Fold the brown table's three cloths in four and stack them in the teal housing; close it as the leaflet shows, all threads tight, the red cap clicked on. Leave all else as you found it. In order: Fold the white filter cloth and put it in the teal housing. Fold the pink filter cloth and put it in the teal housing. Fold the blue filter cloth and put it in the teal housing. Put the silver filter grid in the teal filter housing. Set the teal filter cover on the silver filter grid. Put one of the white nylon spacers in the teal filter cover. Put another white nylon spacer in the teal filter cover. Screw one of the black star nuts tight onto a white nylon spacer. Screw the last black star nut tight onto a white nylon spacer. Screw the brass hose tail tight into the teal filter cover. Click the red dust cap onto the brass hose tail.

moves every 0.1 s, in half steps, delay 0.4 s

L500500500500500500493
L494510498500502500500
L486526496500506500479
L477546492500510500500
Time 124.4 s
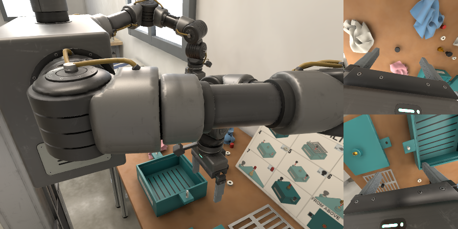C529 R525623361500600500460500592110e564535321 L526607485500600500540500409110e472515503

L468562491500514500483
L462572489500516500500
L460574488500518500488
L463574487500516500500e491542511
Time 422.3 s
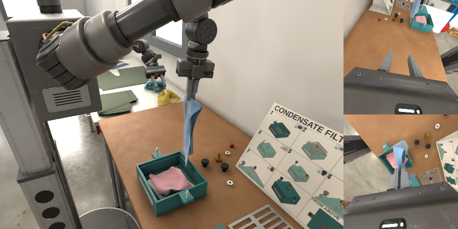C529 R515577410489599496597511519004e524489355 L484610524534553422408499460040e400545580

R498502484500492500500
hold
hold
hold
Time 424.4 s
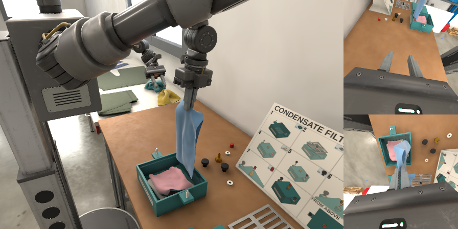C529 R512581400487599492582515556004e523492348 L484610524534553422409499460040e401545580

R489522495e504508501
R487520494e502506504
R486518493
R484516492
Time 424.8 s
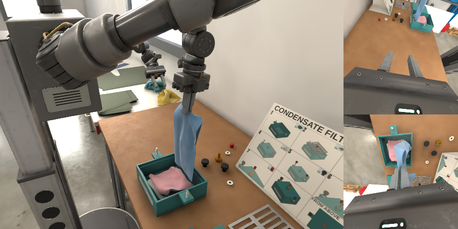C529 R511584400487599491580516558004e525494349 L484610524534553422409499460040e401545580

R486516493
R485518490
R484518492
R484516492
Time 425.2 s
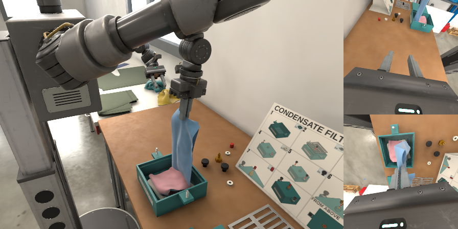C529 R509589399487599491580515558004e526496349 L484610524534553422408499460040e401545580

R484516492
R486516493
R487514494
R491510496
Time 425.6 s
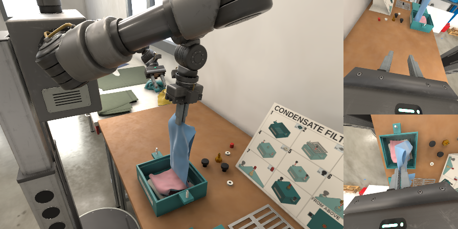C529 R506592397487599491580515558004e527498349 L484610524534553422409499460040e401545580

R493508496
hold
hold
hold
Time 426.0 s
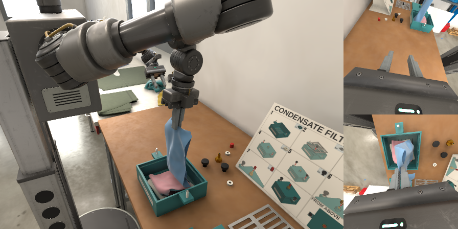C529 R503595396487599491580515558004e527501349 L484610524534553422409499460040e400545580

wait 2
R494506498499500502500
R487514494497500505500
R481522490496502507500
R479526488496502507500
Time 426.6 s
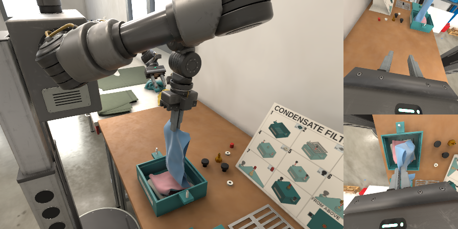C529 R502596395487599491580515558004e528501349 L484610524534553422409499460040e401545580

R477528487494502508500
R476528486494504508500
R476528486494504508500
R476528486494504508500
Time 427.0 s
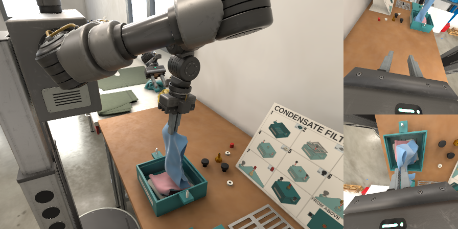C529 R499600394484598489580519557004e529503350 L484610524534553422409499460040e401545580

R476528486494502508500e508522510
R476530486494504508500
R474528488494504508500
R474528488494504508500
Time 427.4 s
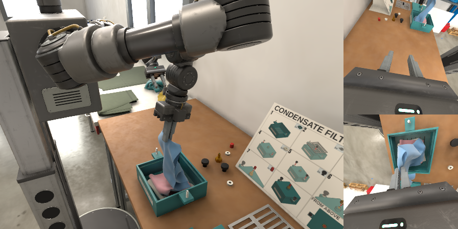C529 R495605391478597486580526554004e531509351 L484610524534553422409499460040e401545580

R476528486496502509500
R477530487496502509500
R477528487494504508500
R476528489494504508500
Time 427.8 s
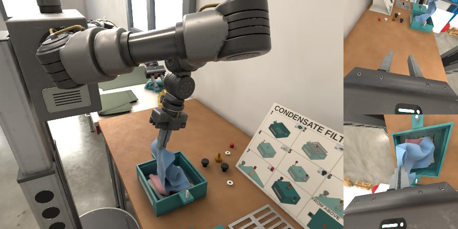C529 R490611389473595483580533551004e532514353 L484610524534553422409499460040e401545580

R474528488494504508500
R473528487493504510500
R474526485495504511500
R476526486494504513500
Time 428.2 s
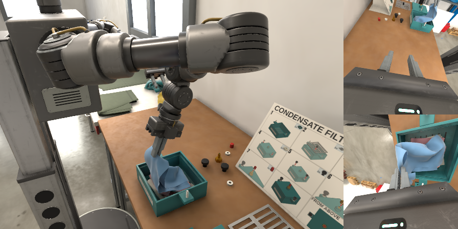C529 R485617386467592480579539548004e533521354 L484610523534553422409499460040e400545580

R476524486494504513500
R476522489492504512500
R482516491494502508500e501532498
R487512494496502507500e499530494
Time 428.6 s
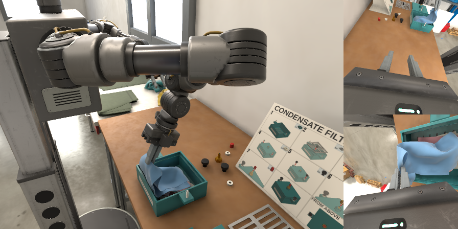C529 R480622384460589478577546544004e534528354 L484610524534553422409499460040e400545580

R493506496e498520492
hold
hold
hold
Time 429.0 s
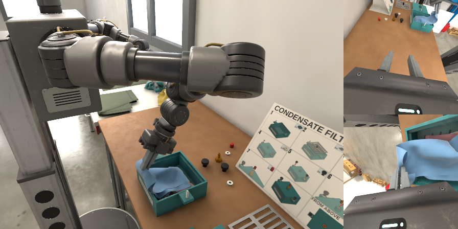C529 R476627382453585475574553540004e534534354 L484610524534553422409499460040e400545580

R505496503
R513494506502500497500
R521490512504500493500
R527488513504500491500
R531490515504500491500
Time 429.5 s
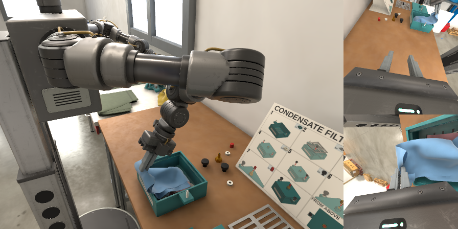C529 R475627381452584474574554540004e534537353 L484610524534553422409499460040e400545580

R531494515504498491500
R531498515506498492500
R532500517506498492500
R532504517504500493500
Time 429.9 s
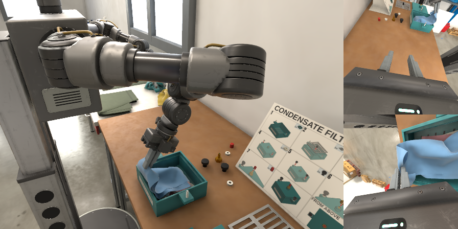C529 R479625383455586476576551541004e534534353 L484610523534553422409499460040e400545580

R531506515503498492500
R531510515503498492500
R531512515504498493500
R529516514504498493500
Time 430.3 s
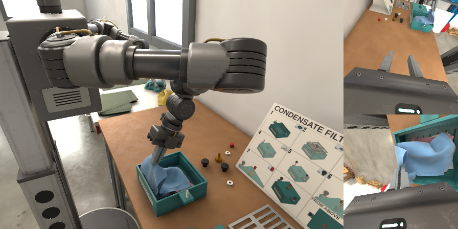C529 R485625386461590479578545543004e534532353 L484610524534553422409499460040e400545580

R527518513504498493500
R526520512
R524520511503498495500
R524520511e503506509
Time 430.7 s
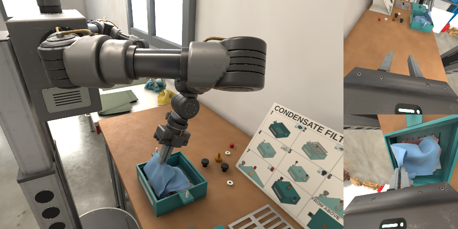C529 R492627390466592481580539545004e534532354 L484610524534553422409499460040e400545580

R523522513503500495500e504502512
R519522510503500495500e503508509
R516522508503500495500
R513516506
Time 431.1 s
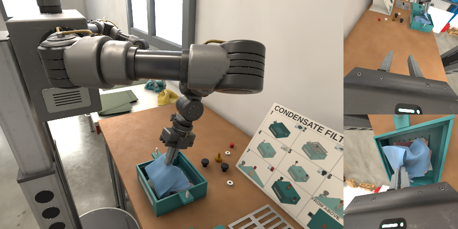C529 R497630392468593482581536547004e534533355 L484610524534553422409499460040e400545580

R509512504502500497500
R505506503
hold
hold
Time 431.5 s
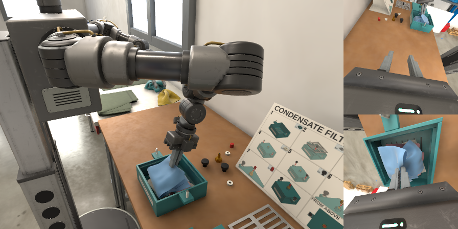C529 R501635394471594484581533548004e535535357 L484610524534553422409499460040e400545580

R500500500
hold
hold
R500504500
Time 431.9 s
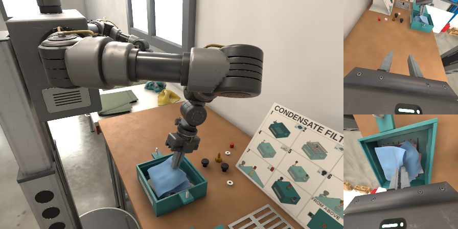C529 R502636395473595485582531548004e535536357 L484610524534553422409499460040e400545580

R500506500
R502510501
R503514499
R503516499
R503516499499500497500
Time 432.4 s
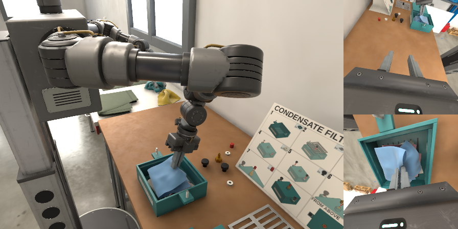C529 R502637395473595485582531548004e535536357 L484610524534553422409499460040e400545580

R504516501
R503516499
R502512501
R500508500
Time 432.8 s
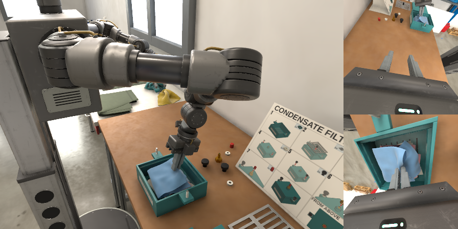C529 R503640395473595484582531548004e535539358 L484610524534553422409499460040e400545580

hold
hold
hold
R500500500500500500532
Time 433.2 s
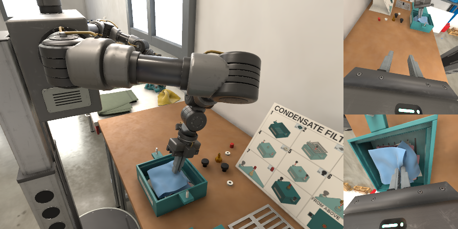C529 R503642395474595484582531548004e535540359 L484610524534553422409499460040e400545580

hold
hold
hold
hold
hold
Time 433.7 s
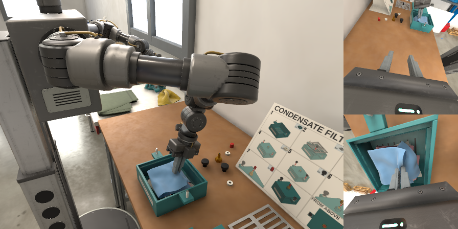C529 R503643395474595484582531548008e535540359 L484610524534553422409499460040e400545580

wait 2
R502486501
R504472501
R506458502
R507450500500502500500
R514450500502508497500
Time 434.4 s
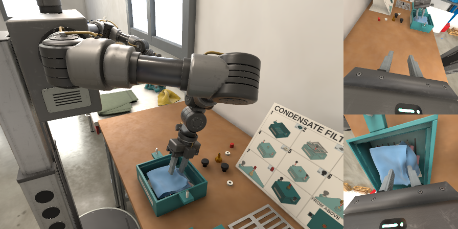C529 R503643395474595484582531548036e535540359 L484610524534553422409499460040e400545580

R521456497503516492500
R528462497503522488500
R532464495503526485500
R535464494501528484500
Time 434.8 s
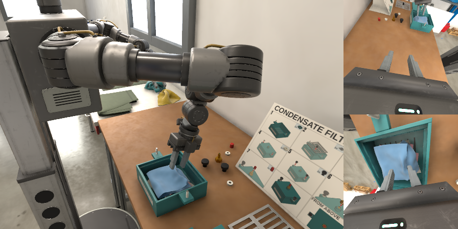C529 R504635395474595485583530548036e535535357 L484610524534553422408499460040e400545580

R535466494501530484500e492466473
R534468496504528483500
R529470495503524485500
R523476494502518489500
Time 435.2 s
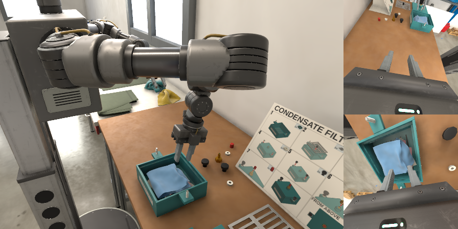C529 R510627395479597490590523536036e534529350 L484610524534553422408499460040e400545580

R519484496501514491500
R510492499
hold
R500498500500500500500
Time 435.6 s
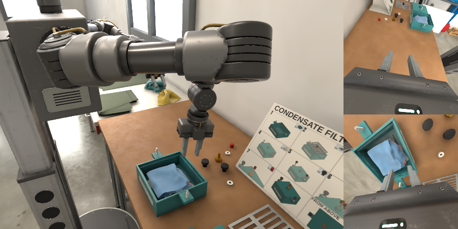C529 R516621394488599495597512519036e532523345 L484610524534553422409499460040e401545580

R500500500
hold
R504502493500504500500
R518504481500512500500
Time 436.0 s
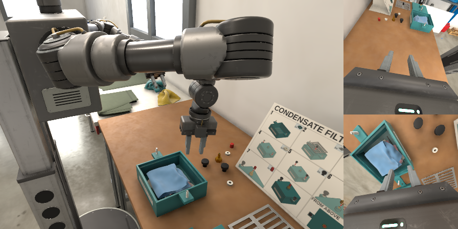C529 R519618393492600496599508512036e531521343 L484610523534553422409499460040e401545580

R532508466501520498503
R544512452499528497500
R552516443499534497500
R554516440499538497500
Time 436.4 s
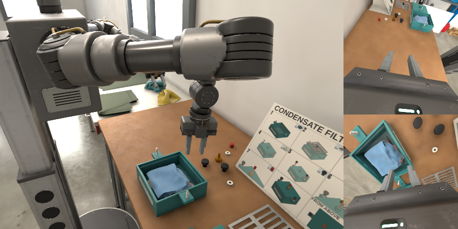C529 R519618393492600496599508510036e531521343 L484610524534553422409499460040e401545580

R556514441499538497500
R555514443499536497500e480506458
R555514443498534496500e483504465
R555514443499536494503e482508466
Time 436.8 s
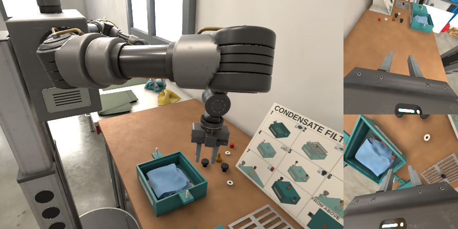C529 R528621383493600498599507490039e528523333 L484610523534553422409499460040e400545580

R553514442499536497500e484508470
R555514443499536497500
R556514441499536497500
R555516443499536494500
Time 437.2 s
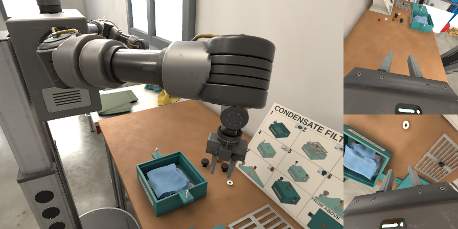C529 R539624372494600499594505466039e524525324 L484610524534553422409499460040e401545580

R554516444499536494500
R550520449498536496500
R551528452499536497500
R557540454499536497500
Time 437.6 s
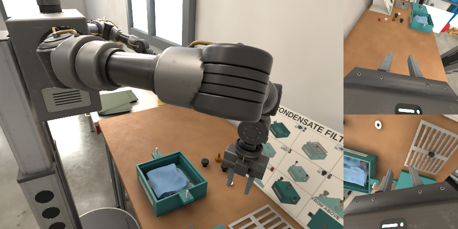C529 R550627360495600500582504443042e521527319 L484610523534553422409499460040e401545580

R556550458499534497500
R551558467499530497500
R543554475499526494500
R530542484498520496500
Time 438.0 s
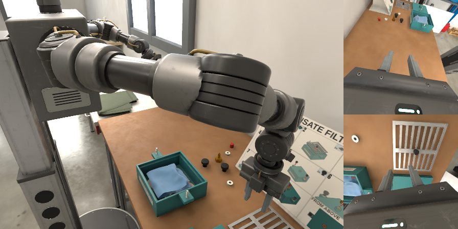C529 R561632350497600500566502425042e520531318 L484610524534553422409499460040e401545580

R519526489499512497500
R508512496
hold
hold
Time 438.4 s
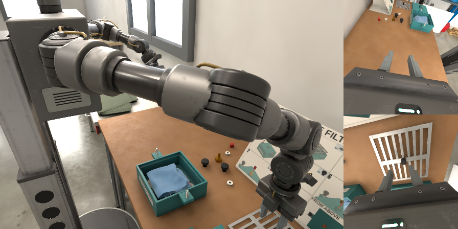C529 R571642343499600500549501413042e523538323 L484610524534553422409499460040e401545580

hold
R500506500
R502516501500502500496
R502526501
R502530501500500500496
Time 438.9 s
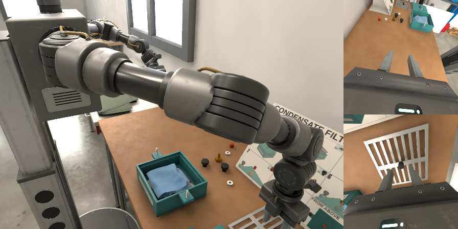C529 R572645342500600500546500411042e524540325 L484610524534553422409499460040e401545580

R500534500
R500532500498500499500
R500526500
R500516500
